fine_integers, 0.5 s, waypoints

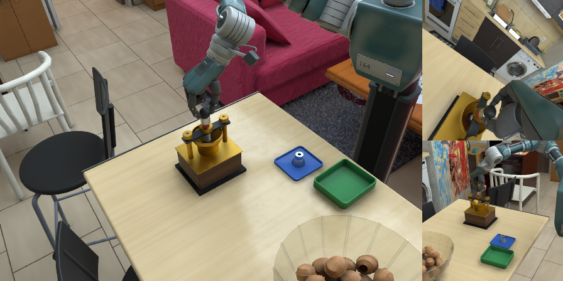R 567 -184 212, -1 -2 -100, 98 -22 -1, 10, tips 17 29 124, 15 64 125, 7 44 67, -10 40 60, -21 40 54. Camera 1013 424 796, -45 -59 -67, -76 65 -7
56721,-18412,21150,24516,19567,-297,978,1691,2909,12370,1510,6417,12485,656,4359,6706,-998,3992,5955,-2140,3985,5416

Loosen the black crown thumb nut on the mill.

56859,-18420,21110,13451,28457,-182,0,1559,4375,11969,1725,4935,12067,660,4410,6313,-990,4175,5638,-2157,4127,5116
